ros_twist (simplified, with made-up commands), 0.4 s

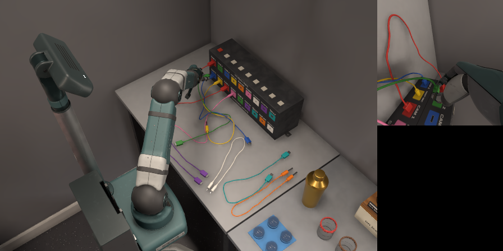R 607 504 150, 71 -3 -70, 4 100 0, 7, tips 14 31 124, 17 61 126, 7 45 63. Base. Camera -115 -640 1497, 29 55 -78, 84 -54 -6

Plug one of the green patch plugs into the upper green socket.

twist: {linear: {x: 0.107, y: 0.028, z: -0.025}, angular: {x: 0.01, y: -0.07, z: -0.03}}
gripper: {position: 0.000}
thumb: {thumb_x: 0.003, thumb_y: -0.001, thumb_z: 0.002}
index: {index_x: 0.000, index_y: 0.000, index_z: 0.000}
middle: {middle_x: 0.000, middle_y: 0.000, middle_z: 0.000}
cmd_vel: {linear: {x: 0.000, y: 0.000}, angular: {z: 0.000}}
